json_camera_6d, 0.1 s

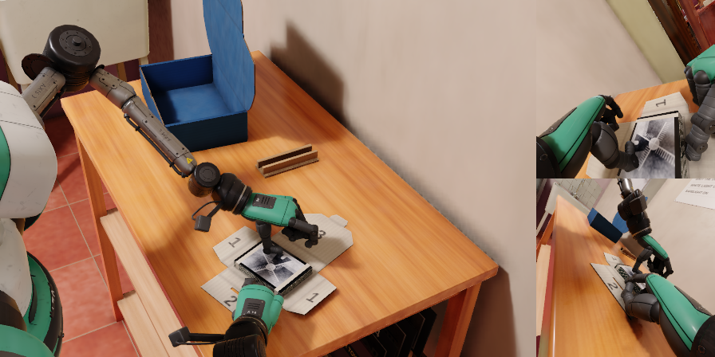R -26 249 1200, 7 43 90, 16 -90 42, 0, tips 33 80 93, 29 110 122, 5 40 64, -10 38 59, -22 37 54. L 54 138 1261, 43 77 47, -87 23 44, 30, tips 16 -16 107, 16 -77 108, 6 -44 74, -10 -40 66, -22 -39 60. Camera 924, 0 -78 -62
{"right": {"position": [-0.026, 0.249, 1.200], "rotation": [-0.985, -0.110, 0.132, 0.156, -0.896, 0.416], "gripper": 0.000, "thumb": [0.033, 0.080, 0.093], "index": [0.029, 0.110, 0.122], "middle": [0.005, 0.040, 0.064], "ring": [-0.010, 0.038, 0.059], "little": [-0.022, 0.037, 0.054]}, "left": {"position": [0.054, 0.138, 1.261], "rotation": [-0.228, 0.600, -0.767, -0.871, 0.226, 0.436], "gripper": 0.030, "thumb": [0.016, -0.016, 0.107], "index": [0.016, -0.077, 0.108], "middle": [0.006, -0.044, 0.074], "ring": [-0.010, -0.040, 0.066], "little": [-0.022, -0.039, 0.060]}}

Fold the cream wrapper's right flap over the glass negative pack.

{"right": {"position": [-0.024, 0.253, 1.202], "rotation": [-0.985, -0.107, 0.136, 0.156, -0.891, 0.427], "gripper": 0.000, "thumb": [0.033, 0.073, 0.100], "index": [0.029, 0.110, 0.122], "middle": [0.005, 0.040, 0.064], "ring": [-0.010, 0.038, 0.058], "little": [-0.022, 0.037, 0.054]}, "left": {"position": [0.053, 0.142, 1.265], "rotation": [-0.227, 0.597, -0.770, -0.869, 0.233, 0.437], "gripper": 0.031, "thumb": [0.018, -0.013, 0.106], "index": [0.016, -0.077, 0.107], "middle": [0.006, -0.044, 0.074], "ring": [-0.010, -0.040, 0.067], "little": [-0.021, -0.039, 0.060]}}
